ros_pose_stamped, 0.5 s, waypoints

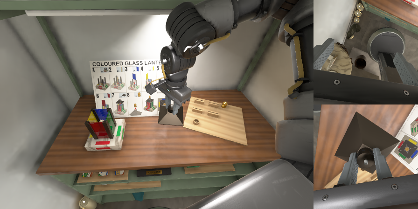R 427 -211 189, 6 -4 -100, 95 30 5, 29. L 298 271 407, 16 7 -98, -13 -99 -9, 110. Base. Head -21 44. Camera 127 -30 540, 67 -26 -69, -37 -93 0
right_pose: {position: {x: 0.4271, y: -0.2107, z: 0.1890}, orientation: {x: 0.592, y: 0.805, z: 0.003, w: 0.036}}
right_gripper: {position: 0.0287}
left_pose: {position: {x: 0.2980, y: 0.2713, z: 0.4071}, orientation: {x: -0.994, y: 0.069, z: -0.078, w: 0.039}}
left_gripper: {position: 0.1100}
base: {forward: 0.0000, left: 0.0000, turn_left: 0.000}
head: {pan: -0.374, tilt: 0.763}

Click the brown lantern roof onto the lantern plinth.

right_pose: {position: {x: 0.4848, y: -0.0450, z: 0.2171}, orientation: {x: 0.556, y: 0.831, z: 0.002, w: 0.015}}
right_gripper: {position: 0.0005}
left_pose: {position: {x: 0.2979, y: 0.2711, z: 0.4072}, orientation: {x: -0.994, y: 0.069, z: -0.078, w: 0.039}}
base: {forward: 0.0000, left: 0.0000, turn_left: -0.001}
head: {pan: -0.372, tilt: 0.763}
